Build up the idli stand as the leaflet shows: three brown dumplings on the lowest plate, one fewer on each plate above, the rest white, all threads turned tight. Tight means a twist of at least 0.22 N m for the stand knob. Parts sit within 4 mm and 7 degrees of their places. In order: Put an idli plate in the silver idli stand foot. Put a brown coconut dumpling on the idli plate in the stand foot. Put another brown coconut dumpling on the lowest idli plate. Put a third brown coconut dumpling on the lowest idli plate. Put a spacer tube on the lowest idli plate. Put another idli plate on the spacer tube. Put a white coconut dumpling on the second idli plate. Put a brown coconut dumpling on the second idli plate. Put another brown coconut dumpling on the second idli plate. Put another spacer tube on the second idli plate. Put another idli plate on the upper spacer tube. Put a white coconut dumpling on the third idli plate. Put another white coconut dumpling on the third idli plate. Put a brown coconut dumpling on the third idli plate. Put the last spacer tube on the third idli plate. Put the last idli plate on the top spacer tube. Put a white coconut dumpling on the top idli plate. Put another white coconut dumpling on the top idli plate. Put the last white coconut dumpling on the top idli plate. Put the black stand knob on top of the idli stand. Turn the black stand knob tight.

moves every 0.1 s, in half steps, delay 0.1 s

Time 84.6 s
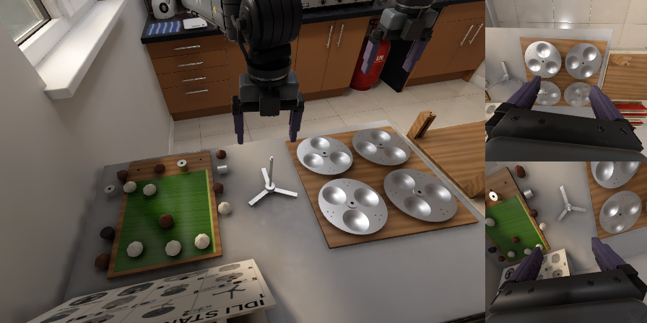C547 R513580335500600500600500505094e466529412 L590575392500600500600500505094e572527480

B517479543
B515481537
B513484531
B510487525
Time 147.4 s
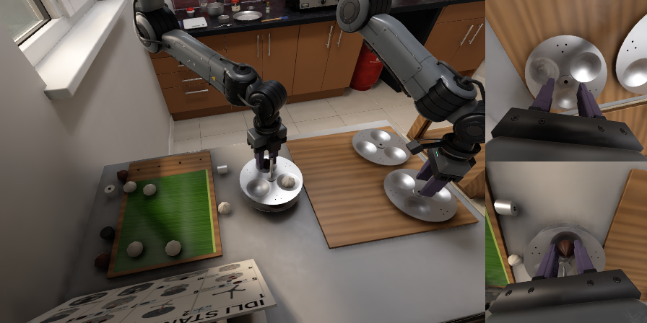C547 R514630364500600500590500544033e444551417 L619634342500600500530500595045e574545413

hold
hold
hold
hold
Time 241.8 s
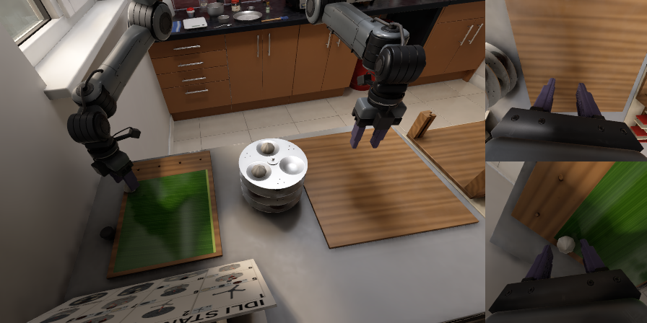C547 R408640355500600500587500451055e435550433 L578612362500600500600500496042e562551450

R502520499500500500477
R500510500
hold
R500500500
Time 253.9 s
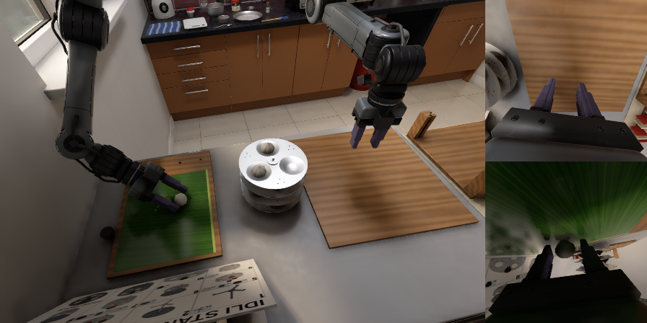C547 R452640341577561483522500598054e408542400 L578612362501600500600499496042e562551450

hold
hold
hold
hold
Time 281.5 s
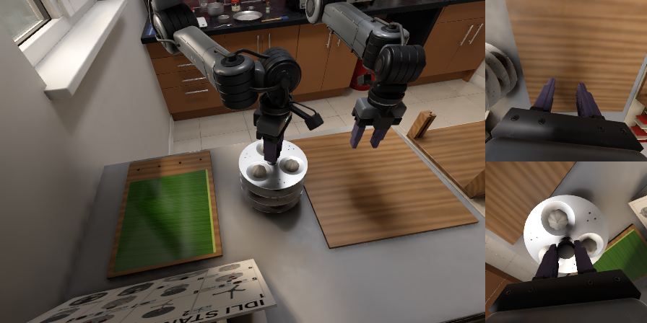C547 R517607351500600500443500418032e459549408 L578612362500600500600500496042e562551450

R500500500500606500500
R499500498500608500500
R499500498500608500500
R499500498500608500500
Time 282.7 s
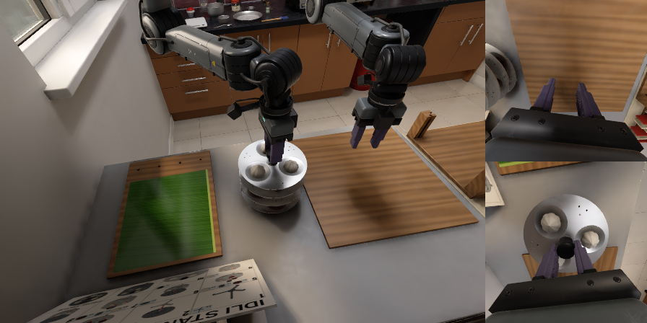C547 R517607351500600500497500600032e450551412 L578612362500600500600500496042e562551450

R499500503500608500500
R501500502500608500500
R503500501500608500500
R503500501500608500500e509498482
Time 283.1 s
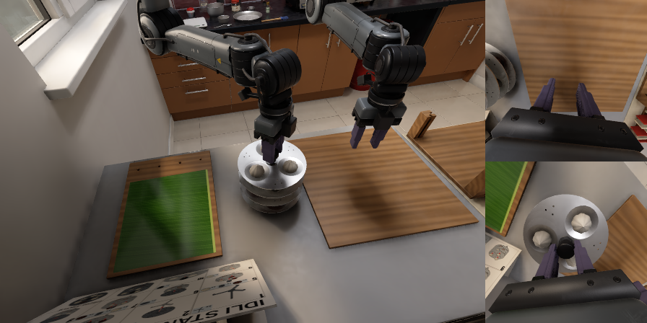C547 R517607350500600500572500570032e449551410 L578612362500600500600500496042e562551450

R504500503502608499500
R504500503500608500500
R504500503500608500500
R504500503502608499500
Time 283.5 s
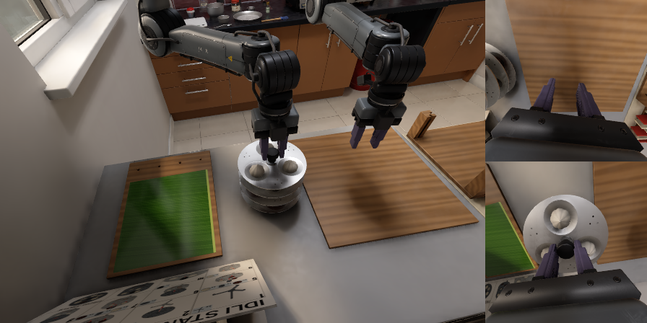C547 R516607350500600499600500493032e452550406 L578612362500600500600500496042e562551450

R504500503502608499500
R504500503500608500500
R505500502500608500500
R504500500502608499500e513498494
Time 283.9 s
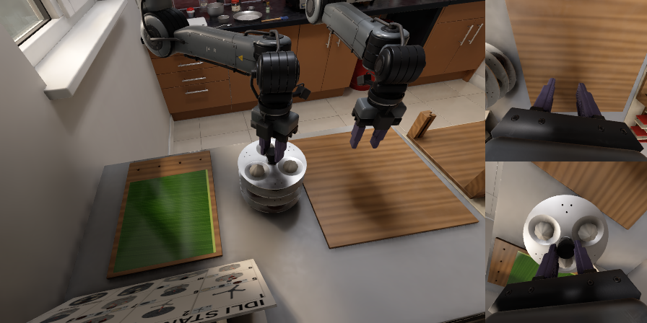C547 R516607351500600500561500421032e455549402 L578612362500600500600500496042e562551450

R504500500501608497500e504500503
R503500501500608500500e501500502
R503500501500608500500e501500502
R503500501500608500500e502500504
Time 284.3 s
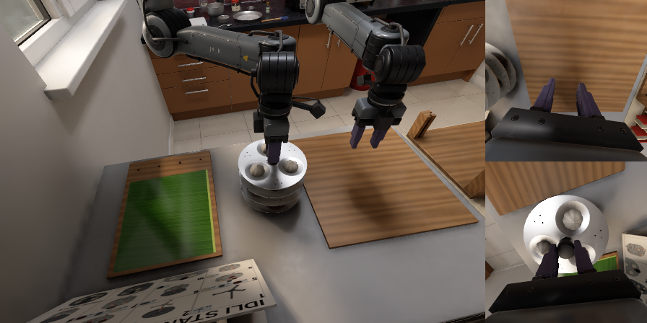C547 R517607351500600500483500402032e455549403 L578612362500600500600500496042e562551450

R502500499500608500500e503500501
R504500498500604500510e503500501
R504500498500586500500
R502500499500558500500
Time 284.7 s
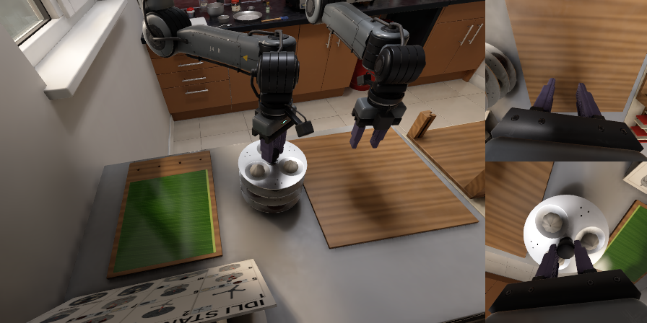C547 R517607351500600500417500443032e456549402 L578612362500600500600500496042e562551450

R502500499500510500500
R500500500500462500500
R498500501500424500500e479506521
R500500500500402500500
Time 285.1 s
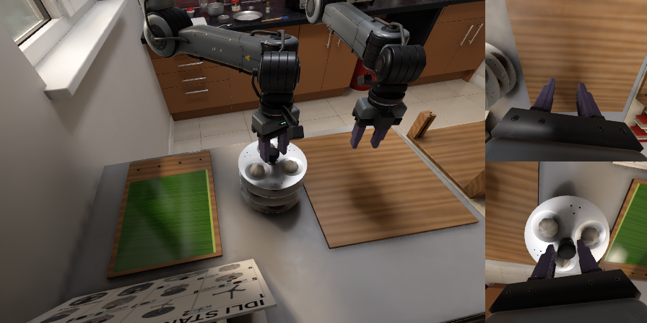C547 R517607351500600500420500439042e454549404 L578612362500600500600500496042e562551450

R500500500500392500500
R499500498499390498500
R499500498499392498500
R498500501500392500500
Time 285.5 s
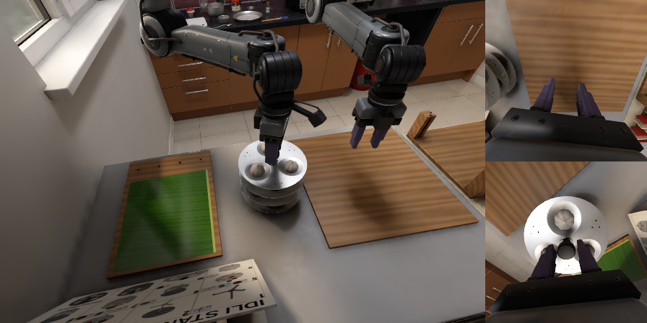C547 R517607351500600500490500400042e451550408 L578612362500600500600500496042e562551450

R500500500500392500500
R501500502500392500500
R500500500502392499500
R499500498502392499500
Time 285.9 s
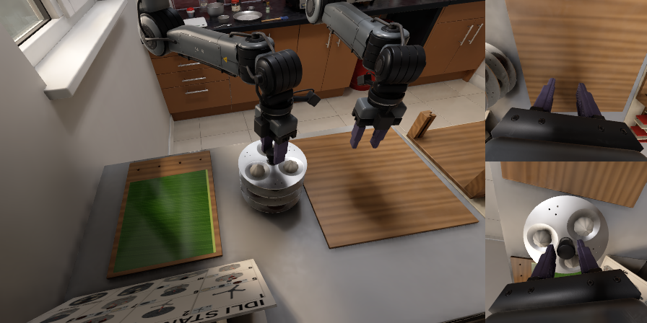C547 R517607351500600500568500426042e450551410 L578612362500600500600500496042e562551450

R500500500499392498500
R501500502499392498500
R500500500500392500500
R502500499500392500500
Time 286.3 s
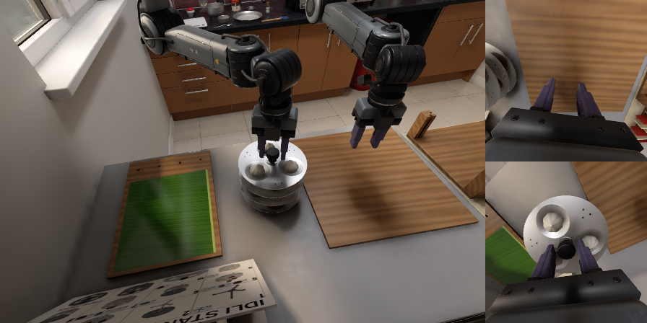C547 R517607351500600500600500501042e450551412 L578612362500600500600500496042e562551450

R500500500500392500500
R500500500500392500500
R500500500500392500500
R500500500500392500500
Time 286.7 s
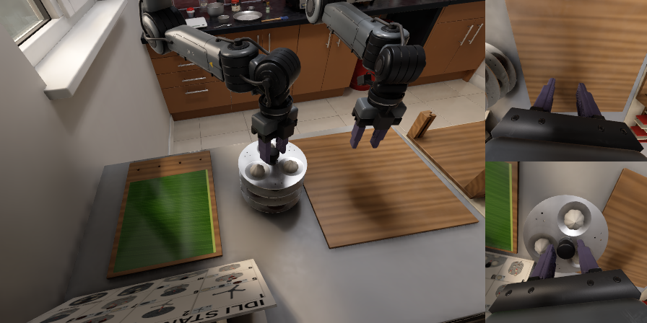C547 R517607351500600500566500575042e452551412 L578612362500600500600500496042e562551450

R500500500501392502500
R500500500501392502500
R502500499500392500500
R500500500500392500500
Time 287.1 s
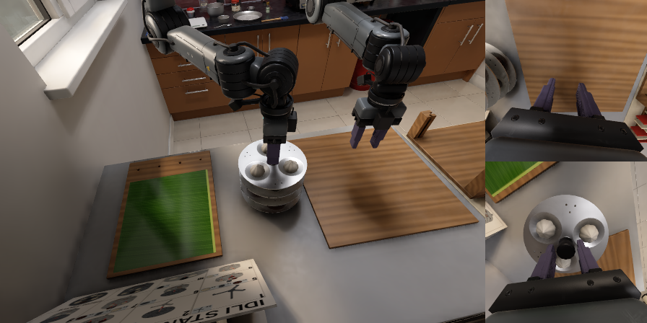C547 R517607351500600500489500599042e455550410 L578612362501600500600499496042e562551450

R500500500500392500500
R500500500500392500500
R500500500500392500500
R500500500500392500500e514498493
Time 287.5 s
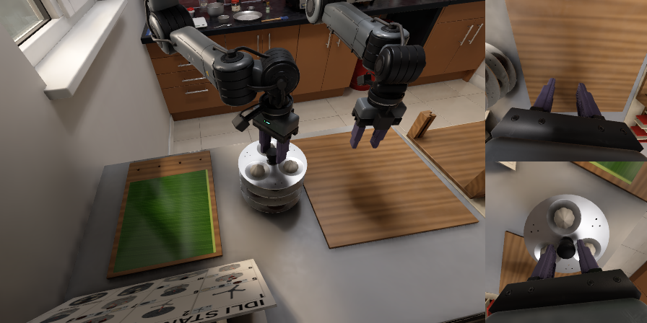C547 R517607351500600500418501558042e459549407 L578612362501600500600499496042e562551450

R500500500500392500500e507500501
R500500500501392502500e504500503
R500500500501392502500e502498499
R500500500500392500500e500498500
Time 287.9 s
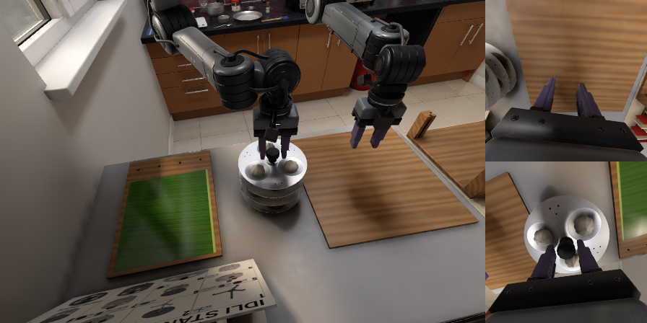C547 R517607351500600500402500478042e460549407 L578612362500600500600500496042e562551450

R500500500499392498500e498500501
R500500500500394500476e500500500
R500500500500414500500
R500500500500440500500e502498499
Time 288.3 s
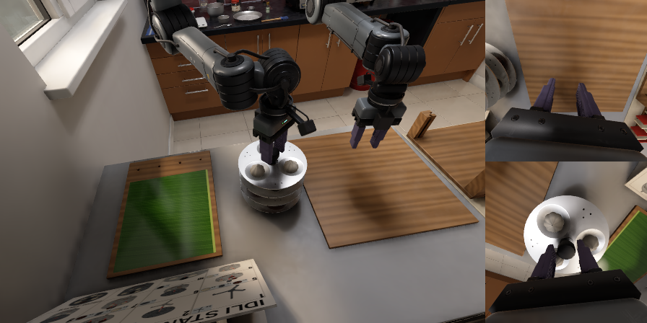C547 R517607351500600500447500415042e460549407 L578612362500600500600500496042e562551450

R499500498500468500500
hold
hold
hold
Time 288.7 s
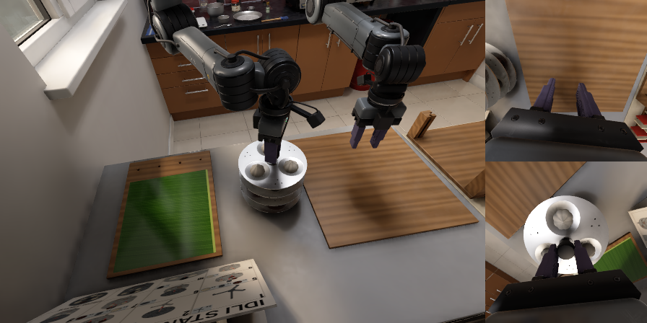C547 R517607351500600500466500406032e460549407 L578612362500600500600500496042e562551450

hold
hold
R500498500500524500500
R500498500500550500500
R500498500500576500500
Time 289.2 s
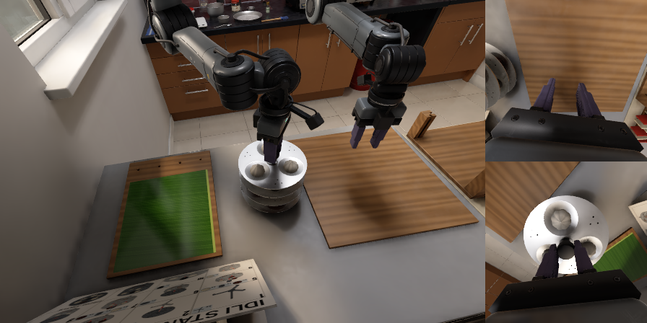C547 R517607351500600500449500414032e459549407 L578612362500600500600500496042e562551450

R502498499500598500500
R502498499500608500500
R500498500500608500500
R500498500500608500500
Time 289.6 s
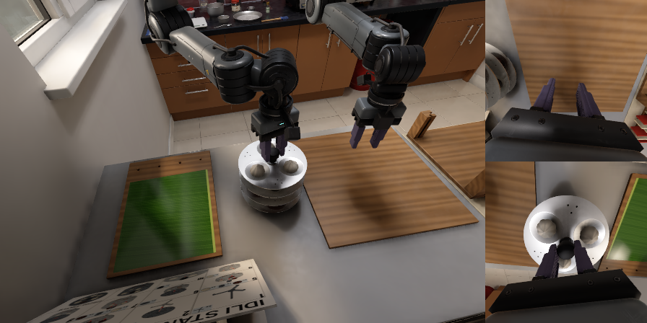C547 R517607351500600500403500476032e455550410 L578612362500600500600500496042e562551450

R500498500500608500500
R500500500500608500500
R502500499500608500500
R500500500500608500500
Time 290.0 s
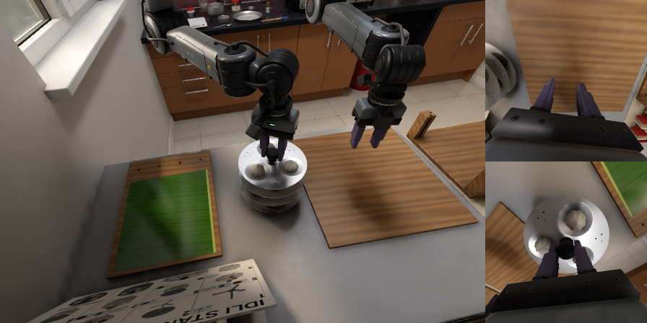C547 R517607351500600500417500556032e452551412 L578612362500600500600500496042e562551450

R500500500500608500500
R500500500500608500500
R500500500500608500500
R500500500500608500500
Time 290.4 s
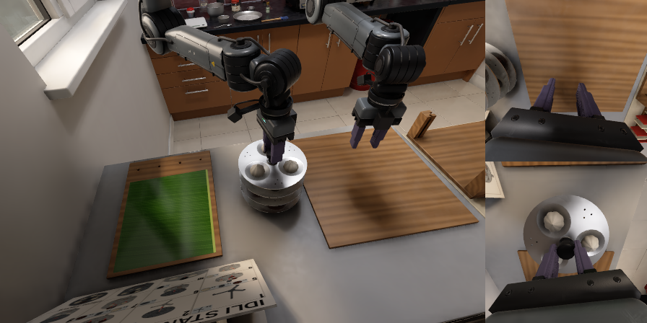C547 R517607351500600500486500599032e450551412 L578612362500600500600500496042e562551450

R500500500500608500500
R500500500500608500500
R500500500500608500500
R500500500500608500500
